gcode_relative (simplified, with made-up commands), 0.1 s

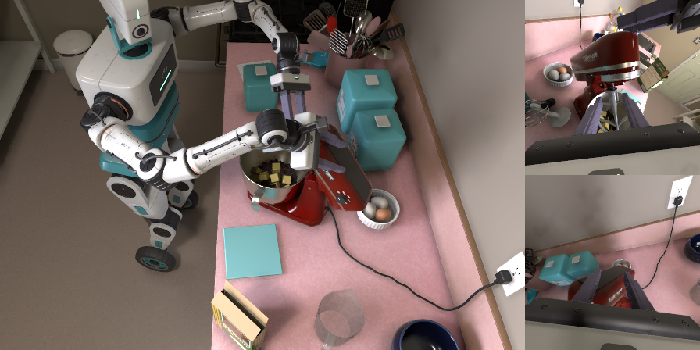R 719 -243 371, 64 37 -67, 12 -91 -39, 54. L 595 -108 284, 33 -73 -59, -57 -66 49, 48. Base. Camera 635 -901 1186, -10 56 -82, 98 22 3

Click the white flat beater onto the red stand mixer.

T1 G91 G1 X-7.5 Y-12.8 Z7.0 A0.0 B0.0 C0.0 S80.4
T2 G91 G1 X-7.9 Y14.5 Z10.7 A0.4 B0.3 C0.0 S87.9
